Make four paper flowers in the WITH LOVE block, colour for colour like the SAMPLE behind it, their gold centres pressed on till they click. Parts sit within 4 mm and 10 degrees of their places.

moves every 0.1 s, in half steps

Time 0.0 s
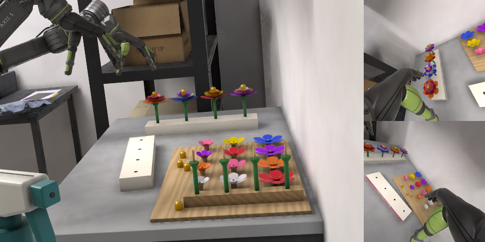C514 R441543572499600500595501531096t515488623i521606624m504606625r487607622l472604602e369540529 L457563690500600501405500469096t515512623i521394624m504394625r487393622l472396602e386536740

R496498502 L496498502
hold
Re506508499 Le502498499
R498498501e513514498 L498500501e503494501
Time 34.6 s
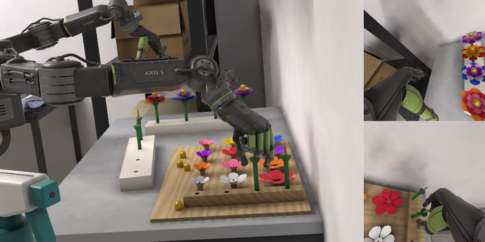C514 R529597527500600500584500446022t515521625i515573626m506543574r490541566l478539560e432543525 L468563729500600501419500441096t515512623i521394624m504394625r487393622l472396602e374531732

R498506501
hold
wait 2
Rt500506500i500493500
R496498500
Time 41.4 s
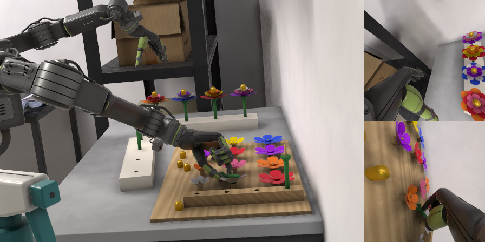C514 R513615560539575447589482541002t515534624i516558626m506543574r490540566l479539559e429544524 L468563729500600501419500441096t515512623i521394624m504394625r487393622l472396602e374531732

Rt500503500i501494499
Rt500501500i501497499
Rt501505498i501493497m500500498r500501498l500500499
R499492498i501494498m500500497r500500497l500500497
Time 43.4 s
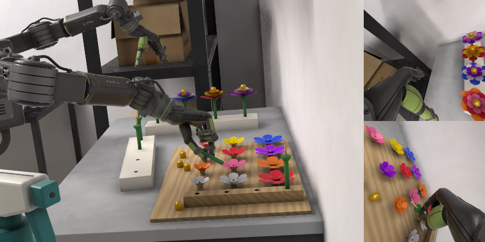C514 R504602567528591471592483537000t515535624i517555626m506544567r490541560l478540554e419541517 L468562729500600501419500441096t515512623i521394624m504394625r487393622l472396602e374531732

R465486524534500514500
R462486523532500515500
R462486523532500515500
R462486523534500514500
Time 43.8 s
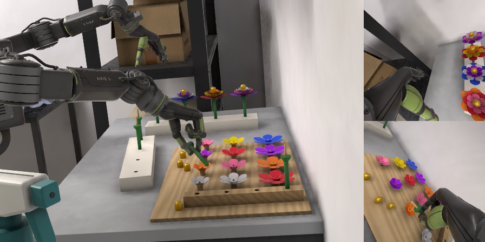C514 R496600573518598494593485532000t515535624i517555626m506544567r490541560l478540554e413539514 L468563729500600501419500441096t515512623i521394624m504394625r487393622l472396602e374531732

R462488523534500514500
R462488523532500515500
R463488525532500515500e476500492
R463488525534500514500e477502494
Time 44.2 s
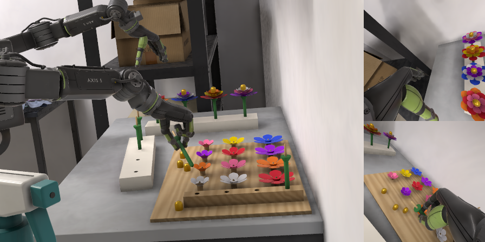C514 R488598579506598519595488529000t515535624i517555626m506544567r490541560l478540554e407538512 L468563729500600501419500441096t515512623i521394624m504394625r487393622l472396602e374531732

R462490523533500513500e474500493
R462490523531500513500e474498493
R462490523532500515500
R462490523532500515500
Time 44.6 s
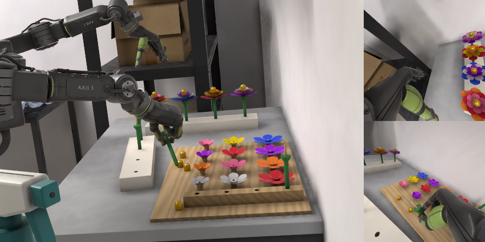C514 R480596585496591542596492526000t515535624i517555626m506544567r490541560l478540554e401538511 L468563729500600500419500441096t515512623i521394624m504394625r487393622l472396602e374532732

R463490525534500514500
R462492526534498514500
R462492526534498514500
R462492526532500515500
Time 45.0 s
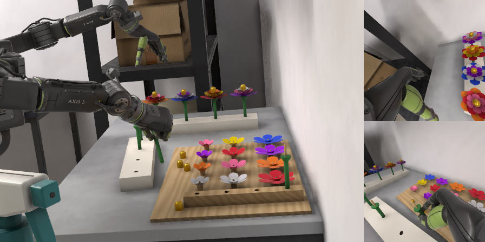C514 R471594591487577563597496525000t515535624i517555626m506544567r490541560l478540554e396541510 L468563729500600501419500441096t515512623i521394624m504394625r487393622l472396602e374531732

R462492526532500515500
R462492526534500514500
R462492526534500514500
R463492525531500513500
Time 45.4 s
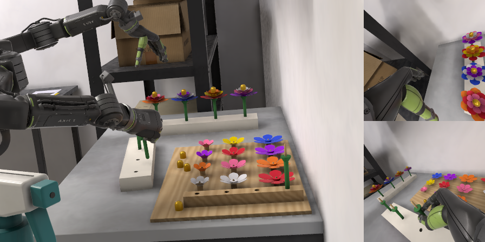C514 R463592597479557580597501524000t515535624i517555626m506544567r490541560l478540554e390549509 L468563729500600501419500441096t515512623i521394624m504394625r487393622l472396602e374531732

R467494523527500513500
R473494518521500512500
R483496511513498504500
hold
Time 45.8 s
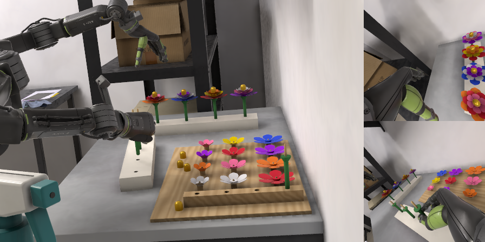C514 R459591601476544586597503525000t515535624i517555626m506544567r490541560l478540554e386556510 L468563729500600501419500441096t515512623i521394624m504394625r487393622l472396602e374531732

R498498501500500500500
hold
hold
R495504503
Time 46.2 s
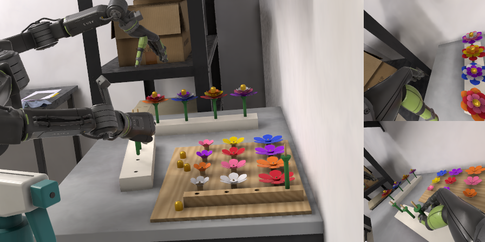C514 R459591601476544586597504525000t515535624i517555626m506544567r490541560l478540554e386556510 L468563729500600501419500441096t515512623i521394624m504394625r487393622l472396602e374531732

R493512504502500499500
R495516503
R496514502t502506499m500501499r500501499l500500499
R498512501
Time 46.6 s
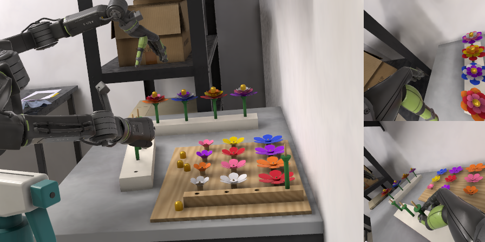C514 R458594601476544587597503525000t516535624i517555626m506544566r490541559l478540554e386559510 L468563729500600501419500441096t515512623i521394624m504394625r487393622l472396602e374531732

R497512499
hold
hold
hold
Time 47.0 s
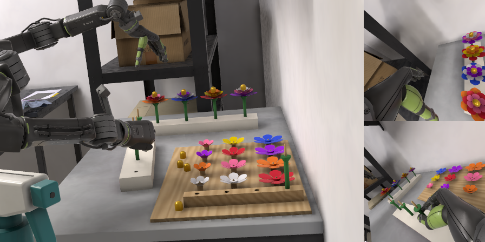C514 R458596601476544587597503525000t516535625i517555626m506545566r490542559l478540553e386560510 L468563729500600501419500441096t515512623i521394624m504394625r487393622l472396602e374531732

R498510501
R498522501
R498526501
R498522501
